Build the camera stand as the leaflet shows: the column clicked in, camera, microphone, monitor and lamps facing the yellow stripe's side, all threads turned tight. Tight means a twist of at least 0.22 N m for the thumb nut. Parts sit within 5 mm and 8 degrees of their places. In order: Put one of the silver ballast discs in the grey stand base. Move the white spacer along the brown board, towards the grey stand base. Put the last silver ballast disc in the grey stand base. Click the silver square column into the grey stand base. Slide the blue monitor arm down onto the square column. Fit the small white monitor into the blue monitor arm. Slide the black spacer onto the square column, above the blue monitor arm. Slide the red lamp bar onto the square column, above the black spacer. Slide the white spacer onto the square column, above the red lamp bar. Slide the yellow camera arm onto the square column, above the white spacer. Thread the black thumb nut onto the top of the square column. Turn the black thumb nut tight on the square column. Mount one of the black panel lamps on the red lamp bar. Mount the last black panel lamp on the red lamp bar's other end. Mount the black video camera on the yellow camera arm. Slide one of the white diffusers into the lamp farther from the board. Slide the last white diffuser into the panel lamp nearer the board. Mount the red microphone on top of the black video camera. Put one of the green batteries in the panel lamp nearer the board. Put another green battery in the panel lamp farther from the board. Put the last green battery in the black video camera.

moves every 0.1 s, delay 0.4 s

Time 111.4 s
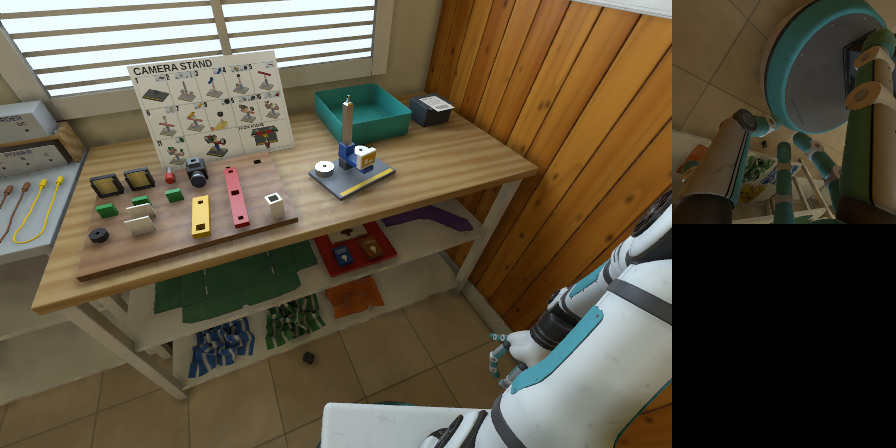C546 R604700309473593476404471495024t500480647i610465632m512516647r488516647l389464631e585551292

R505509511491540495500
R506511512490542495500
R505514512490544496500
R505515513489546497500
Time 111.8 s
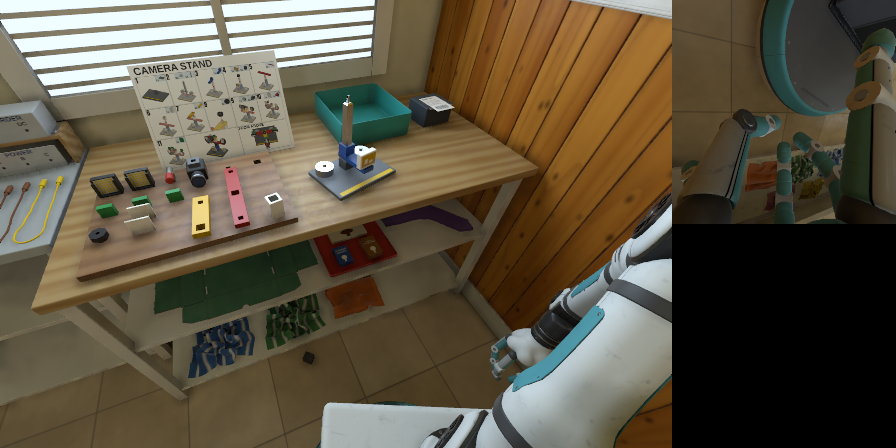C546 R605702312470593479413483547024t500480647i610465632m512516647r488516647l389464631e588553293

R506516514488547498500
R506518515487548499500
R505520515486550500500
R504522514485551502500
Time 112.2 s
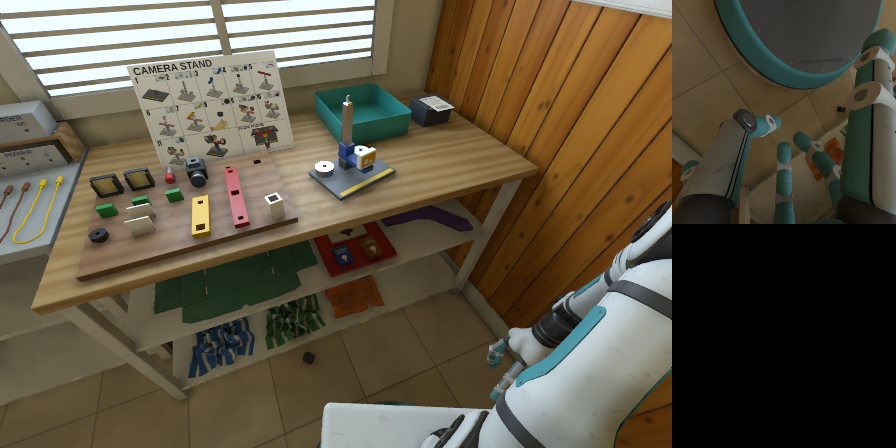C546 R608708318465593486460499592024t500480647i610465632m512516647r488516647l389464631e593558296

R504524514484551504500
R504526514483551505500
R503527513482551507500
R502529512481551508500
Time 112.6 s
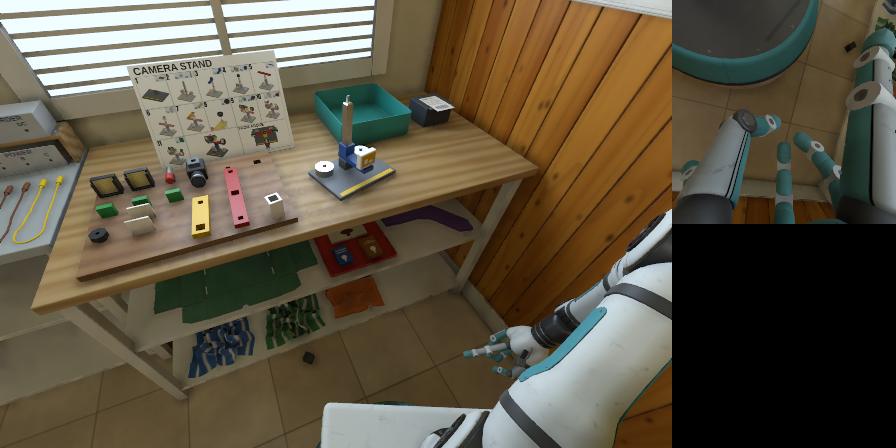C546 R610716325458591495533520592024t500480647i610465632m512516647r488516647l389464631e600567299

R501531511480551510500
R500532510479551512500
R499533510478550514500
R498534509477549515500
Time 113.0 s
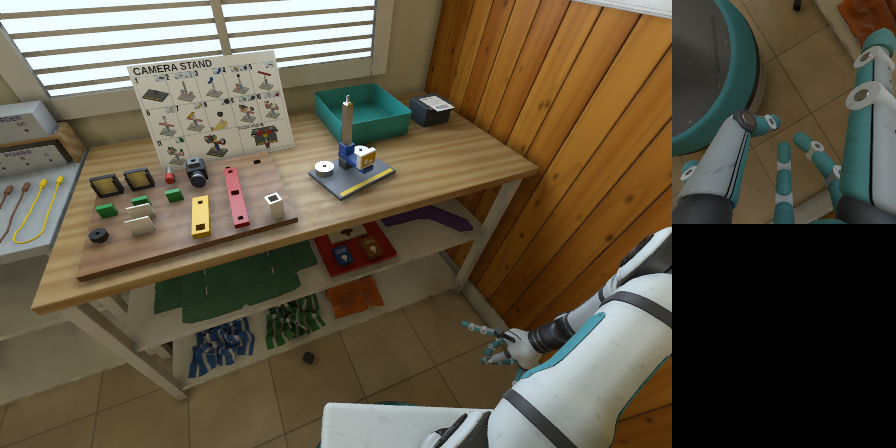C546 R611727331451587505579542545024t500480647i610465632m512516647r488516647l389464631e608579302

R497535507476547516500
R496536506476546518500
R496537506475545520500
R495537505475544521500
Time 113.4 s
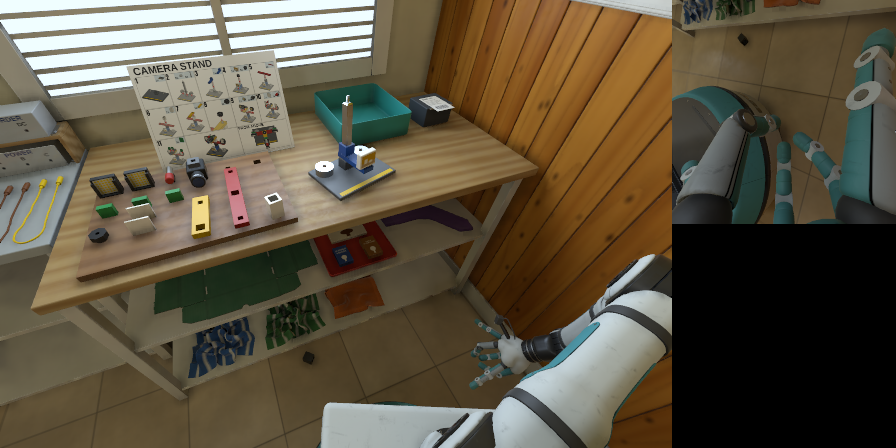C546 R611741336444581518573558464024t500480647i610465632m512516647r488516647l389464631e615595304

R494536503474542522500
R493536502474540523500
R493536502474538523500
R493535501474536523500
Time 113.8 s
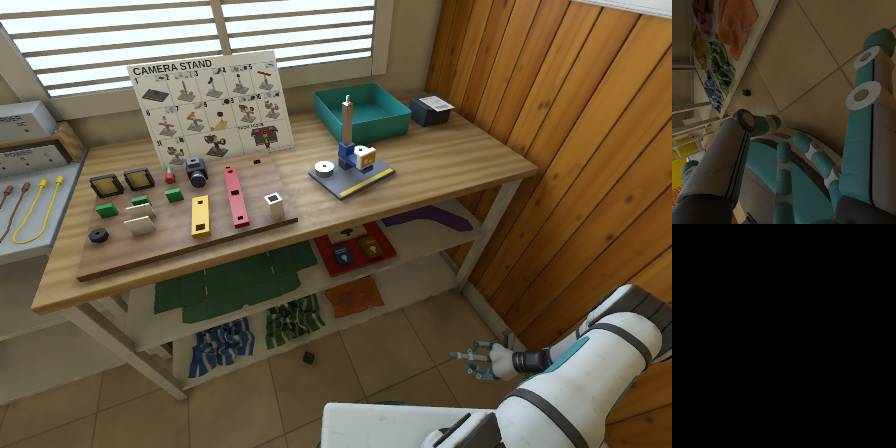C546 R609759340438573531502540408024t500480647i610465632m512516647r488516647l389464631e619615303

R493533501474534524500
R493532500474532524500
R493530499475530524500
R493526499477527522500
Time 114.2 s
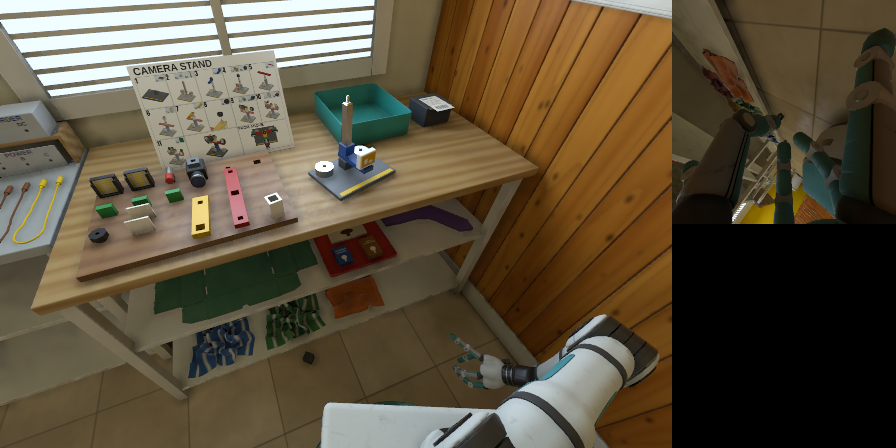C546 R606775341435564541441492419024t500480647i610465632m512516647r488516647l389464631e620635300

R494520499486518515500
R497511500495507506500
hold
hold
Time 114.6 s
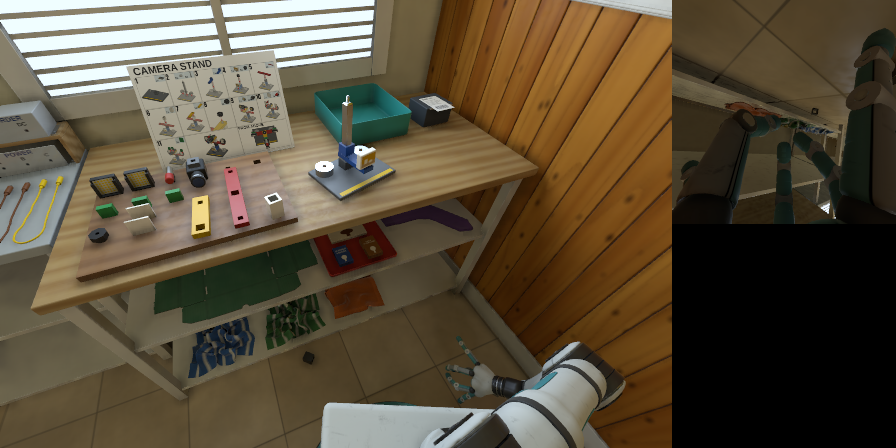C546 R604787342434558547425448459024t500480647i610465632m512516647r488516647l389464631e617655296

hold
Rt500486499i506498494m505506499r495506499l496499496
Rm507509501l508503507
Rt500488500m511515506r495507500l510503508
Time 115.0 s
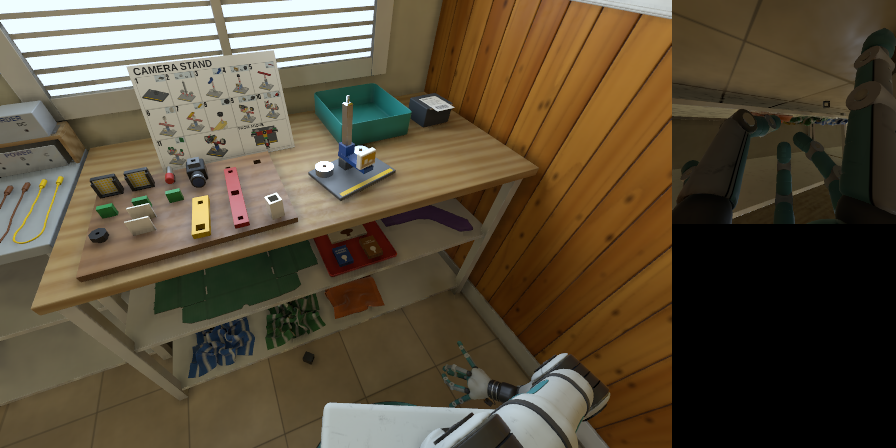C546 R602793342434555550429433479024t500480647i610465632m512516647r488516647l389464631e614663294

Ri505498494m510515505r494508501l515505512
Ri505498494m511515503l516505511
Rt500499500i505498494m511515502l517505510
Ri505498494m511515501r499502500l517506509
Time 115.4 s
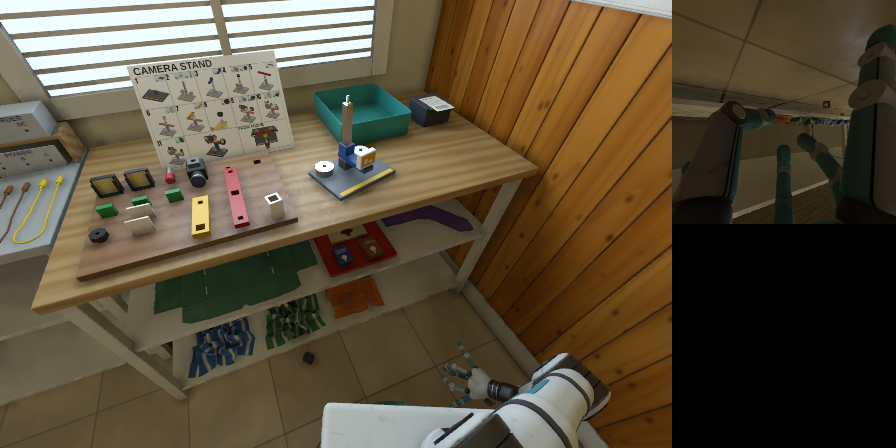C546 R602793342434555550428434479040t500468646i612464630m516522647r485521646l391465633e614663294

Rm511516500l518506508
Rm511516499l518506507
Rm511516498l518506506
Rm511515496l519506504
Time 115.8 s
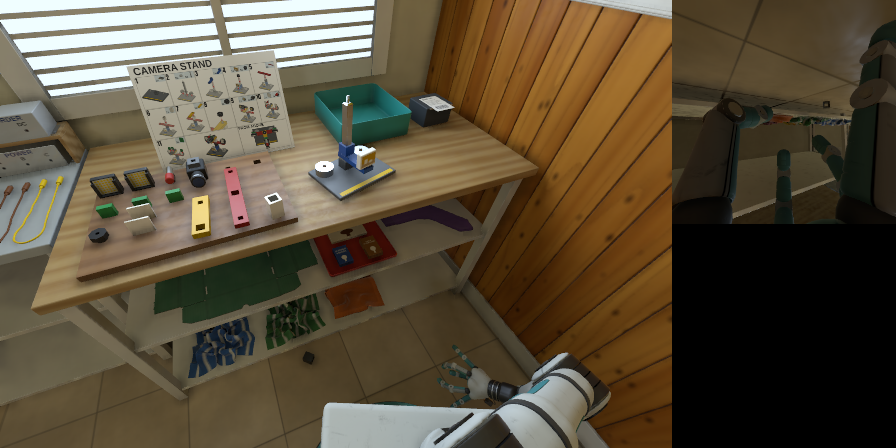C546 R602793342434555550428434479063t500466647i614463628m529540652r480527647l410471646e614663294

Rm511515495l519506503
Rm511515494l519506502 B499500500
Rm511515493l519506500 B491496500
Rm511514492l519506499 B477490500
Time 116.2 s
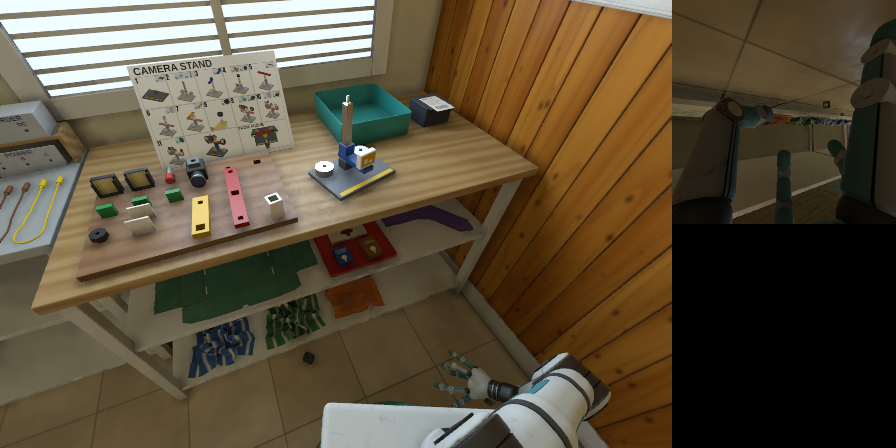C546 R602793342434555550428434479078t500465647i614463628m542559651r480528646l431478655e614663294

Rm510514491l519506498 B464484500
Rm509512491l519506497 B457481500
Rm507510491l518506496 B459482500
Rm506508492l518506495 B468486500
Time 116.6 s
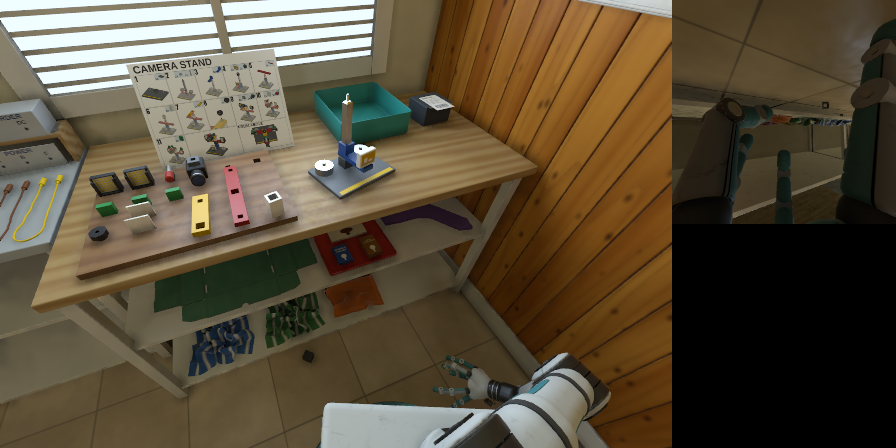C546 R602793341434556550428434479093t500465647i614463628m555576645r480528646l454485657e614662294

R500500500m504506494l514504495 B483493500
Rl510503495
Rl506502496
Rl504502497
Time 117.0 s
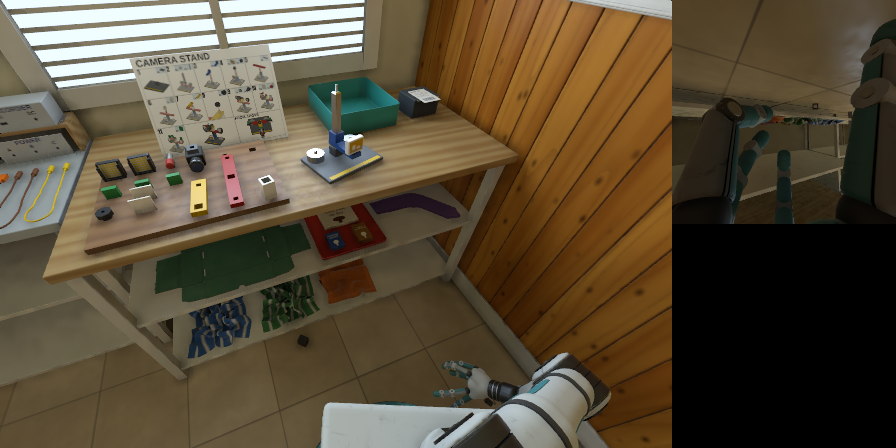C545 R602793342434555551428434478104t500465647i614463628m565590634r480528646l476492654e613663296

hold
hold
R511489507501496495500
R521480513501491489500
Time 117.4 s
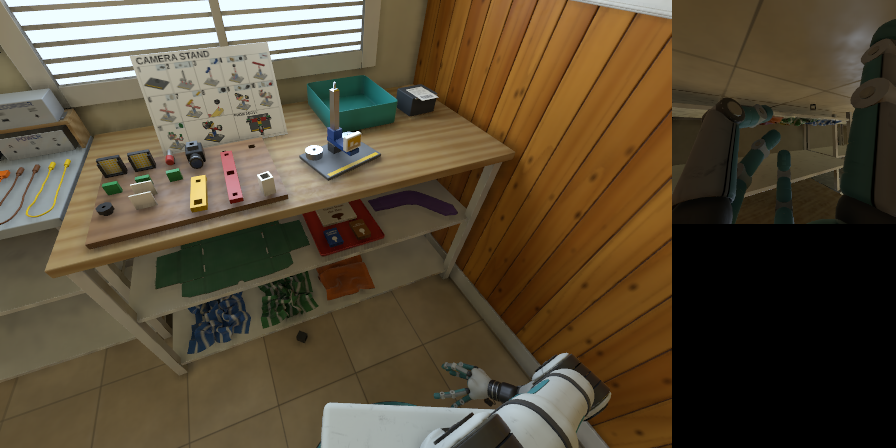C546 R602793342434555550428434479108t500465647i614463628m568595630r480528646l489496648e614662293

R520480513501487486500
R512486510501485485500
R509490508501482484500
R507492507500479483500
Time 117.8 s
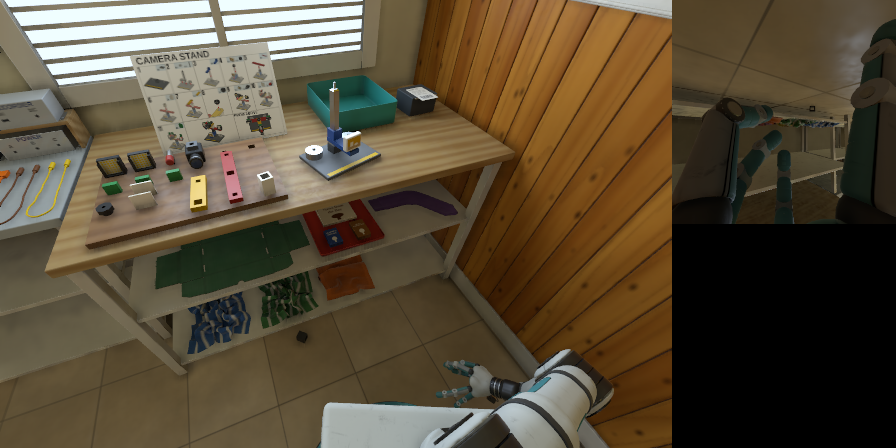C546 R604792343434557549427436477108t500465647i614463628m568595630r480528646l490497647e614660295

R505493506500477481500
R504494506501475480500
R503495507502472480500
R503496508503470480500
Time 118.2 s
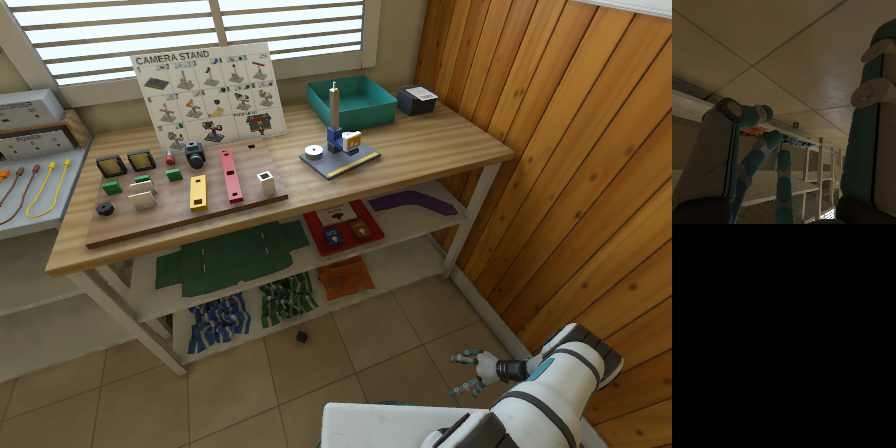C546 R611785347440573533422456455108t500465647i614463628m568595630r480528646l490497647e616648302

R502497510504468479500
R500497512504466479500
R498496516505464480500
R496495520506462480500
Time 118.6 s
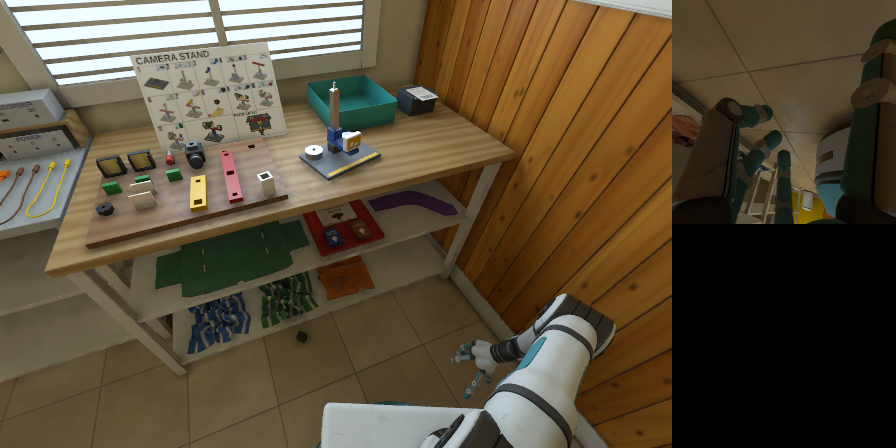C546 R613784350455588514437480425108t500465647i614463628m568595630r480528646l490497647e611637312

R492495524507460480500i505499495
R488494528507459481500
R482493532508458483500i504499496
R478493532509459485500i500500499
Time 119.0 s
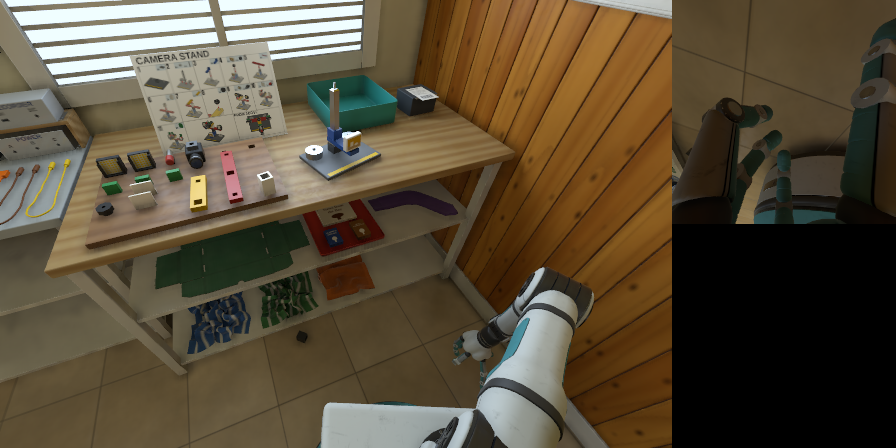C546 R614783355480598504481500402108t500465647i614463628m568595630r480528646l490497647e603628322

R481494524507470489500i499500501
R486495515505482494500i497500502
R488497510504488496500i495501504
R488497510504488496500i496501503
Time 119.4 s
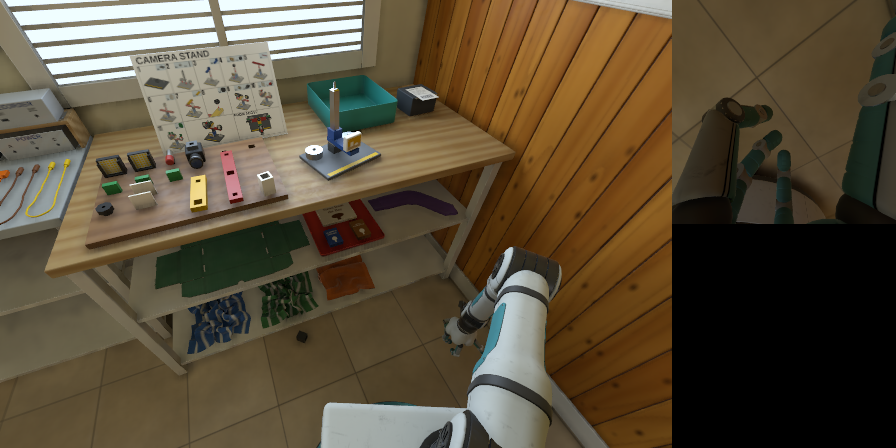C546 R609781369504599511545508411108t500465647i618462623m568595630r480528646l490497647e591623331

R488497511504488497500i498501502
R488497511503488497500
R485497512504485496500
R469494520507475494500
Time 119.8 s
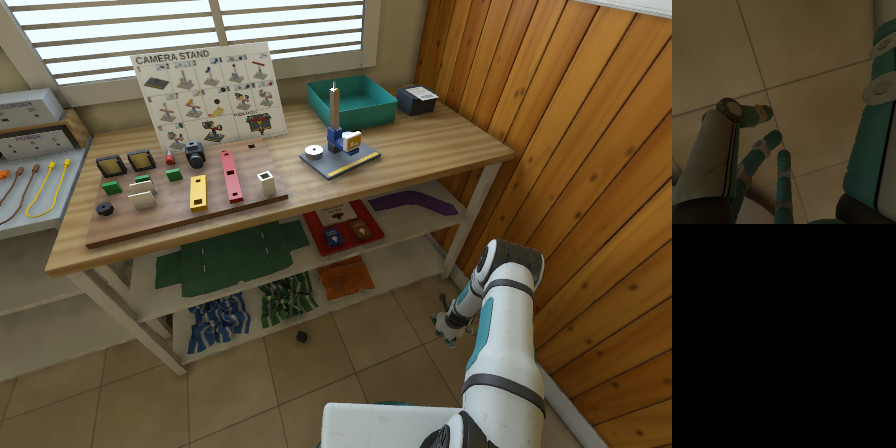C546 R603779376510598520570508429108t500465647i613463628m568595630r480528646l490497647e584621335

R451490527511463491500
R439488527513458491500
R433488523514459493500
R428488517514460495500
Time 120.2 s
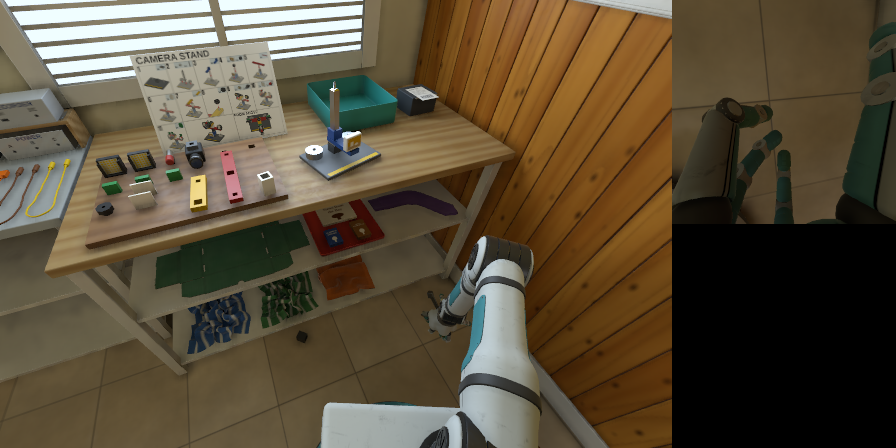C546 R596778382510595528585507447108t500465647i612464629m568595630r480528646l490497647e580620337

R425487510514461497500
R425486503514463498500
R427485496514465500500
R429485490513467501500
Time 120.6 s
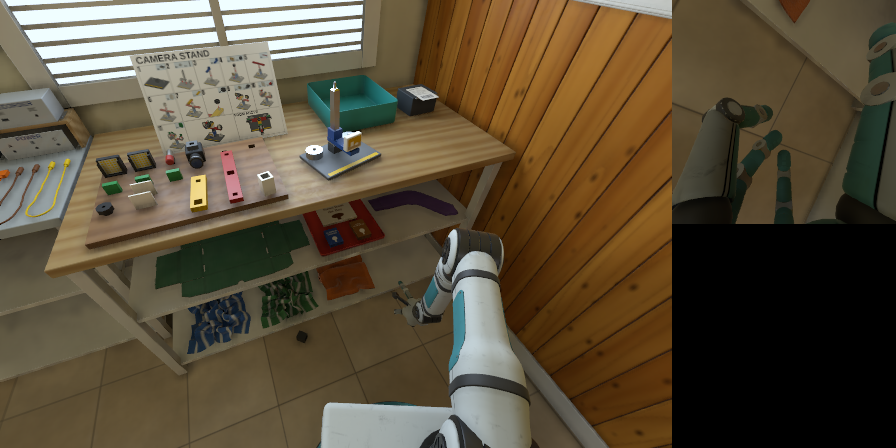C546 R569773394498587549600499506108t500465647i612464629m568595630r480528646l490497647e567619341

R433485485512469502500
R439485481512472503500
R445484480511475504500
R451485479509478505500
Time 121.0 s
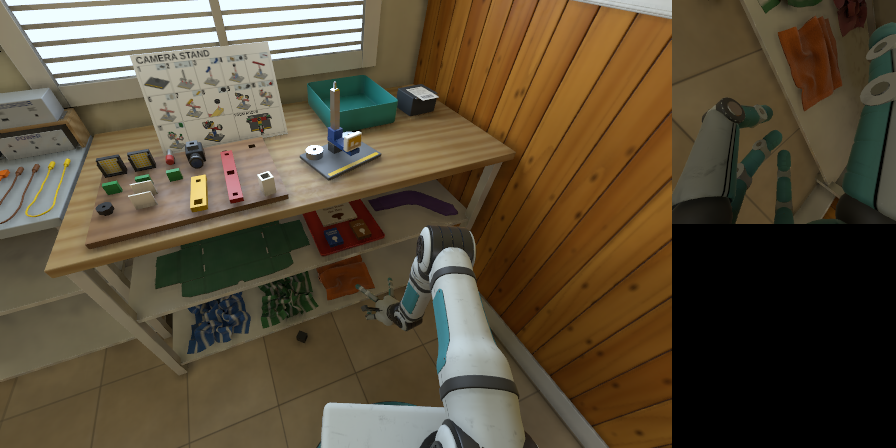C546 R535767394471577557582489556108t500465647i612464629m568595630r480528646l490497647e554618343

R458487478508481505500
R466489480507484504500
R474490484505487504500
R486493490503493503500
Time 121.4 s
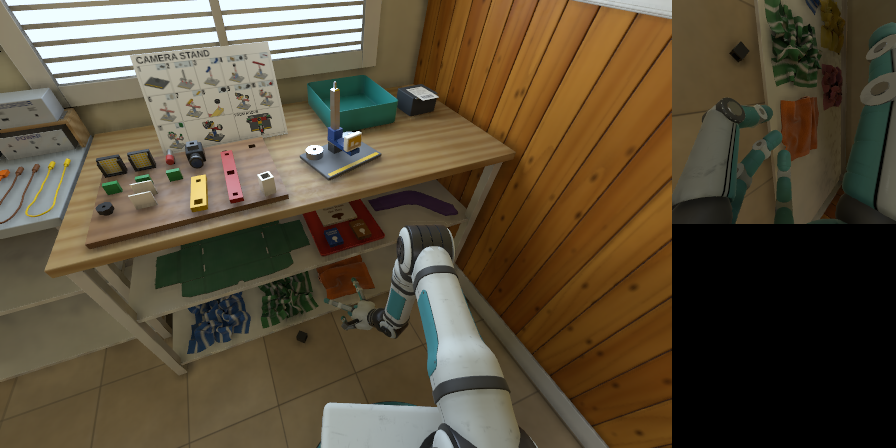C546 R508760386446566552554479582108t500465647i612464629m568595630r480528646l490497647e543617344

hold
hold
hold
hold
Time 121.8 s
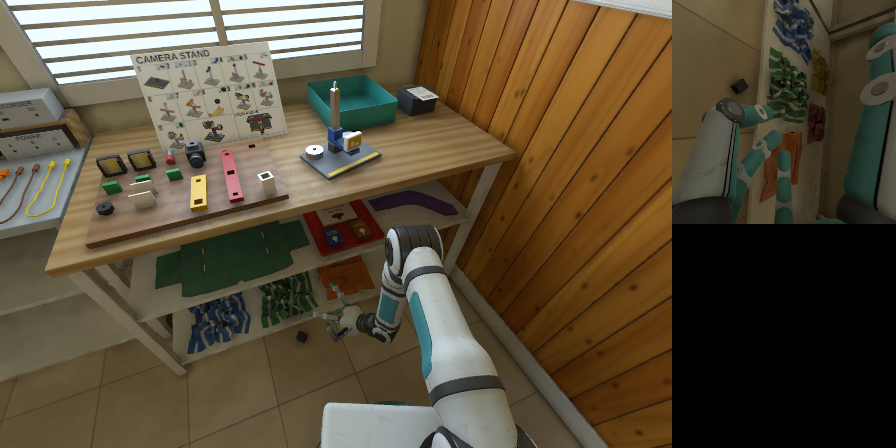C546 R495756379433559545537474589108t500465647i612464629m568595630r480528646l490497647e538617343

R500499500
R500502500
R500506500e500507500
R501511500e501512500
R501515499e501516500
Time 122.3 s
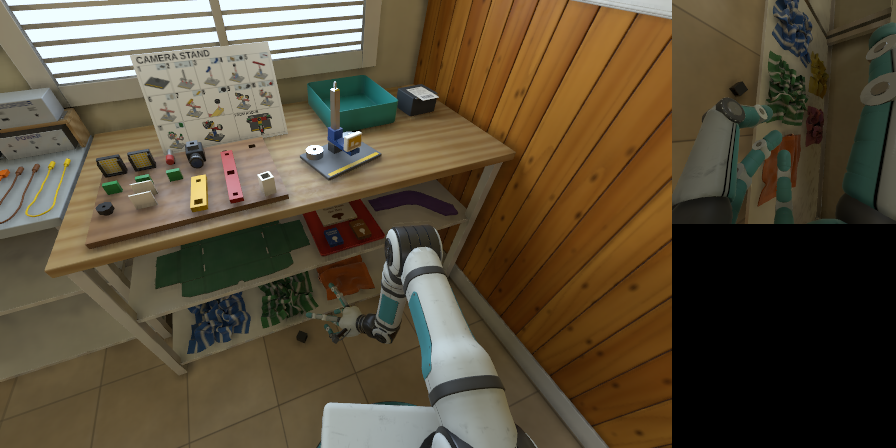C546 R494755378432558545536474589108t500465647i612464629m568595630r480528646l490497647e537617343

R500518500e500519500
R500523500e500524500
R500525500e500526500
R500524499e500525500
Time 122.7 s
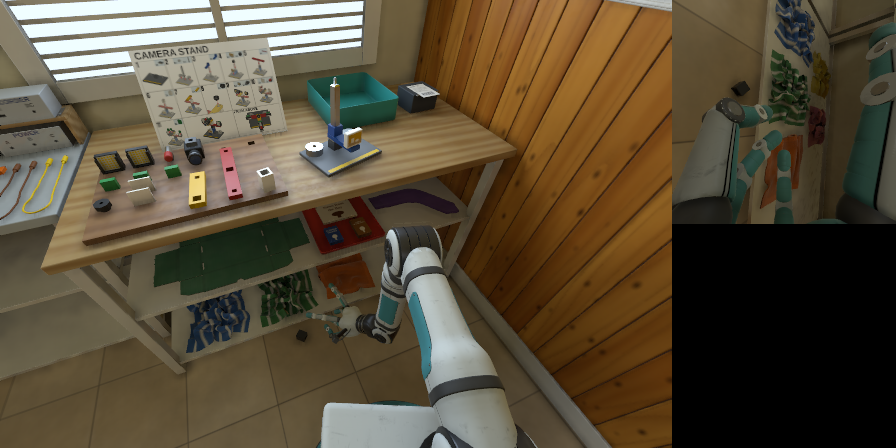C546 R494755378432558545536474589108t500465647i612464629m568595630r480528646l490497647e537617343

R500522499e500523500
R500521500e501522500
R501520500e501521500
R501521500e501522500
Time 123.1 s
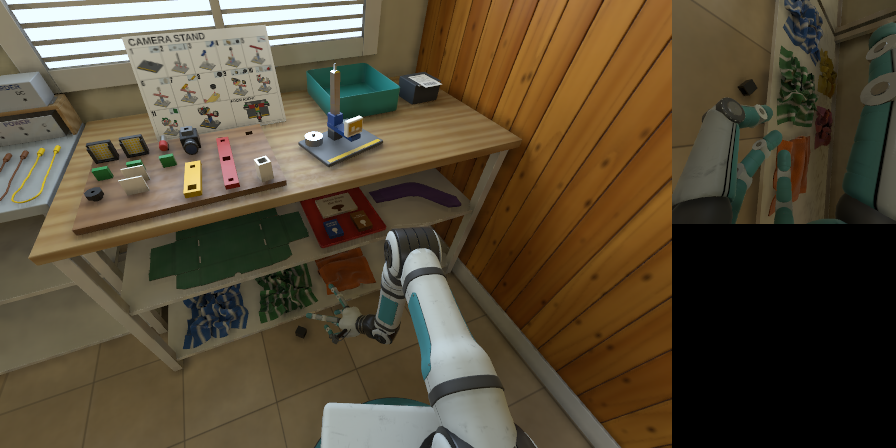C546 R494757378432558545536474589108t500465647i612464629m568595630r480528646l490497647e537617343

R500522500e500523500
R500522500e500523500
R500521499e500522500
R500519499e500520500
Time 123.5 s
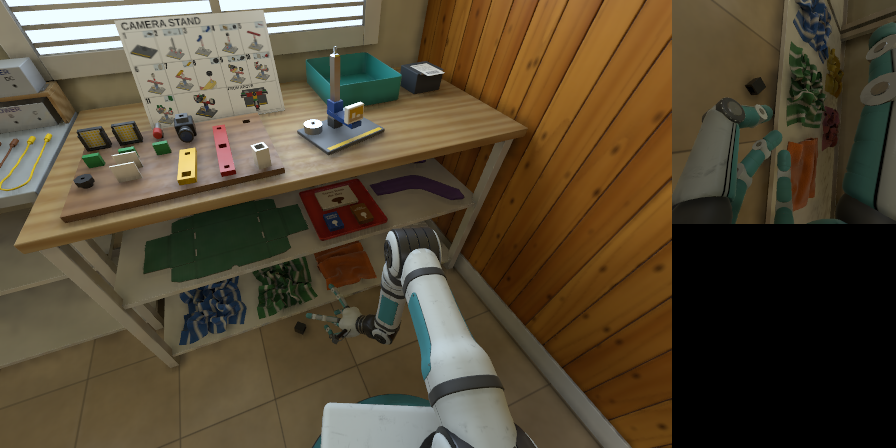C546 R494757378432558545536474589108t500465647i612464629m568595630r480528646l490497647e537619344

R500517500e500518500
R500516500e501517500
R500519500e501520500
R500522500e501523500
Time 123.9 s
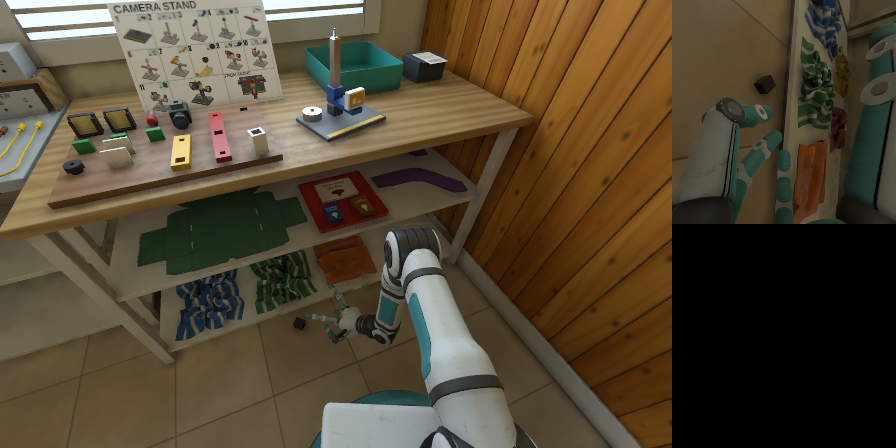C546 R494757378432558545536474589108t500465647i612464629m568595630r480528646l490497647e537618344

R500522500e501523500
R500521500e501522500
R500520500e501521500
R500520499e501521500
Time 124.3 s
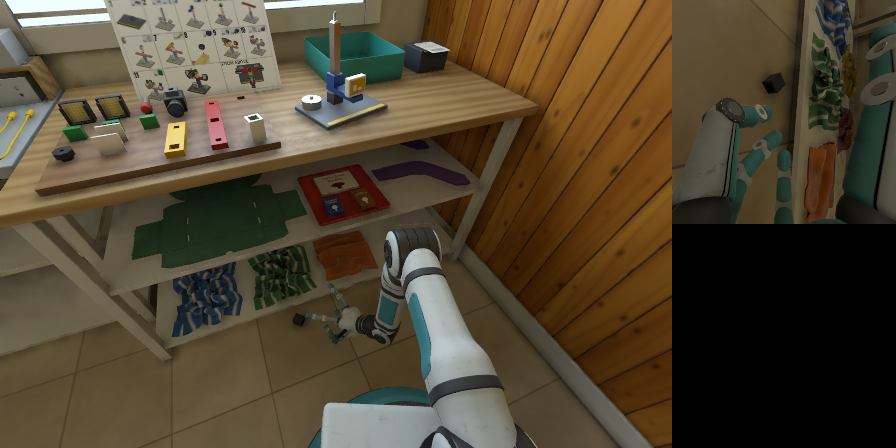C546 R494757378432558545536474589108t500465647i612464629m568595630r480528646l490497647e537619344

R500519499e501520500
R500516500e501517500
R500511500e501512500
R500506500e501507500
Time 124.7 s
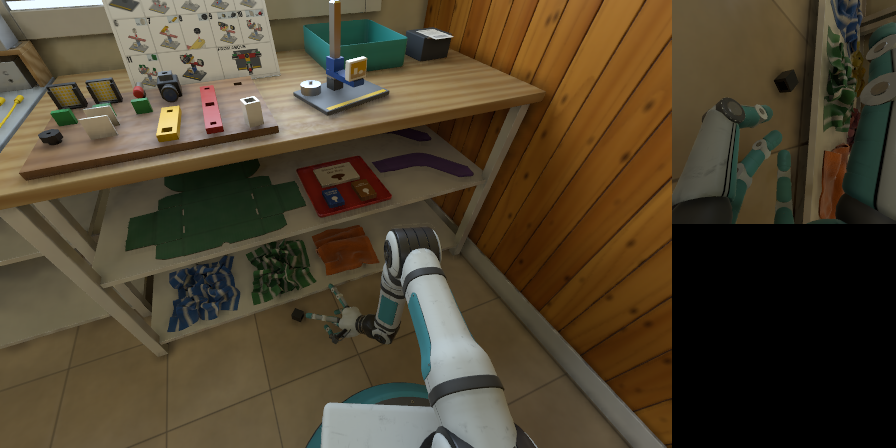C546 R494757378432558545536474589108t500465647i612464629m568595630r480528646l490497647e537619344

hold
hold
hold
hold
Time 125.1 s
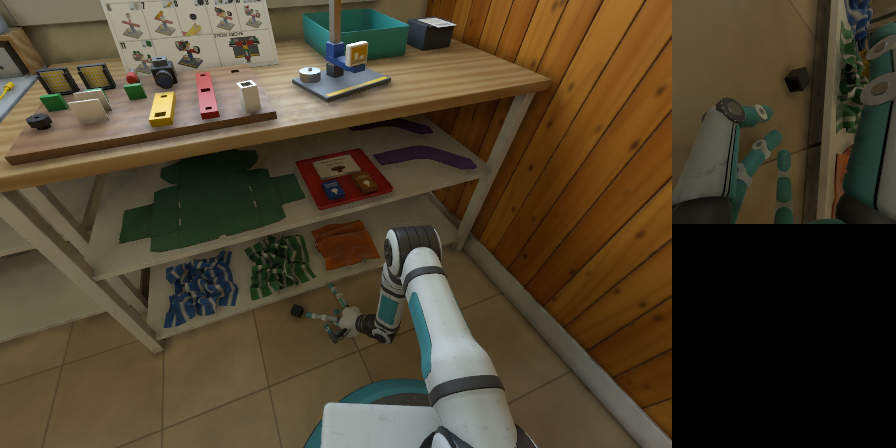C546 R494755378432558545536474589108t500465647i612464629m568595630r480528646l490497647e537617344

R492503503501501499500
R484506506503504498500
R479508507505505498500
R477509508505506498500
R476509509504506498500
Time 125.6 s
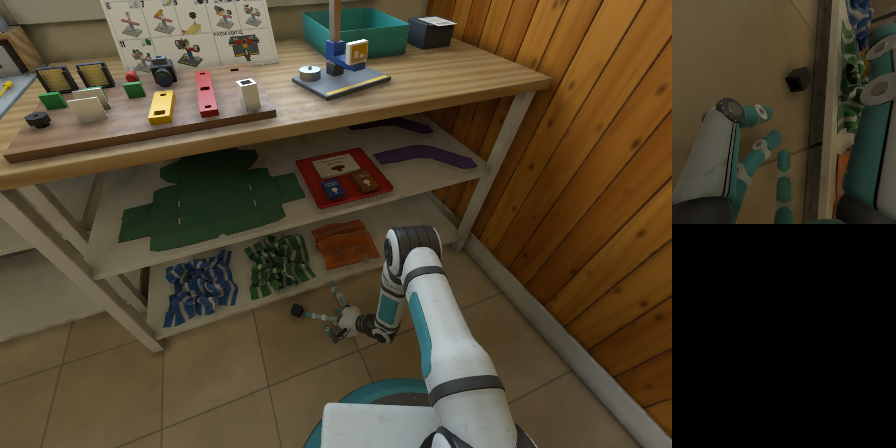C546 R494755378432558545536474589108t500465647i612464629m568595630r480528646l490497647e537617344

R475509509504505498500
R475508508504504498500
R476506508503503498500
R480504508
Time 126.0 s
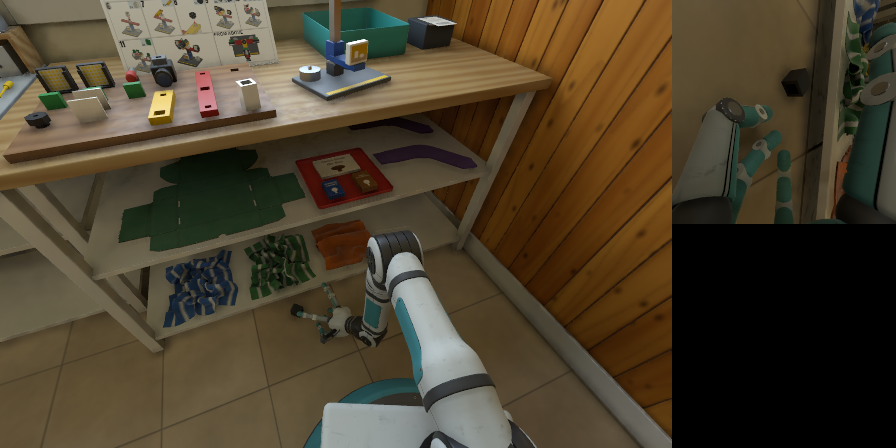C546 R487758381436557551540468586108t500465647i612464629m568595630r480528646l490497647e527621342

R485503507501501500500
R492501503
hold
hold
